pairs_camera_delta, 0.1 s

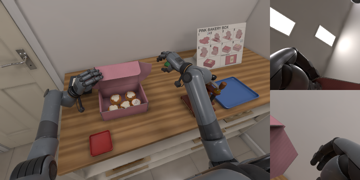R 146 -140 687, -38 3 92, -37 -92 -12, 36, tips 17 20 123, 26 73 124, 6 73 124, -15 74 121. L -166 -60 592, 84 -48 26, -12 29 95, 0, tips 16 -40 123, 24 -53 124, 6 -53 126, -13 -53 123. Base. Head -17 47. Camera 1467, 0 -68 -73

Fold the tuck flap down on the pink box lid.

R: position x=-5 y=+3 z=+10 rotation rx=+1.5 ry=-0.7 rz=+0.7 grip=-1 thumb thumb_x=+0 thumb_y=+0 thumb_z=+0 index index_x=+0 index_y=-1 index_z=+0 middle middle_x=+0 middle_y=-1 middle_z=+0 ring ring_x=+0 ring_y=+0 ring_z=+0 | L: position x=+0 y=+1 z=+1 rotation rx=-5.0 ry=+1.1 rz=-0.3 thumb thumb_x=+0 thumb_y=-7 thumb_z=-2 index index_x=+0 index_y=+4 index_z=-1 middle middle_x=+0 middle_y=+4 middle_z=-1 ring ring_x=+0 ring_y=+3 ring_z=-1 | base forward=+0 left=+0 turn_left=+0.0 | head pan=+0.1 tilt=+0.0
